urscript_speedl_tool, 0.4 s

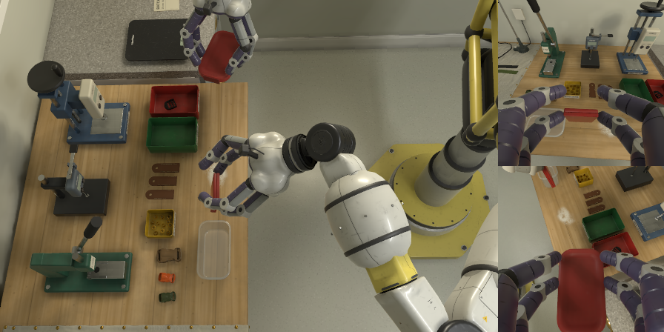R -135 1135 832, -16 88 -45, -94 0 33, 74, tips 29 -50 235, 29 50 234, -29 58 235, -29 -58 235. L -132 1132 448, -81 59 -3, -4 0 100, 59, tips 29 43 233, 29 -41 233, -29 -47 234, -29 47 234. Camera 1340, -3 92 40, 100 4 0

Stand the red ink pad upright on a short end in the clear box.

speedl(in_tool([0.000, 0.000, 0.000, 0.00, 0.00, 0.00]), a=5) # right
rq_move(160) # right
set_thumb([0.000, 0.000, 0.000]) # right
set_index([0.000, 0.000, 0.000]) # right
set_middle([0.000, 0.000, 0.000]) # right
set_ring([0.000, 0.000, 0.000]) # right
speedl(in_tool([0.014, -0.187, 0.024, -0.04, -0.20, 0.05]), a=5) # left
rq_move(181) # left
set_thumb([0.000, 0.000, 0.000]) # left
set_index([0.000, 0.000, 0.000]) # left
set_middle([0.000, 0.000, 0.000]) # left
set_ring([0.000, 0.000, 0.000]) # left
